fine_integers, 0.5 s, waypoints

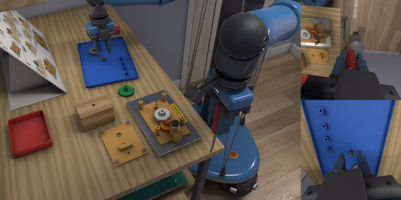R 244 -461 59, 1 1 -100, 72 -69 0, 30. L 613 21 236, 0 0 -100, 77 64 0, 27. Base. Camera 1045 14 723, -66 -23 -72, -34 94 0
24425,-46095,5879,-28860,-12291,-212,3044,61329,2101,23587,13365,28366,-22,2672,0,0,0

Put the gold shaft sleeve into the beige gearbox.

23683,-46995,5879,-28862,-12340,18,3044,61293,2179,23586,13366,28366,-19,32,-7,-5,6
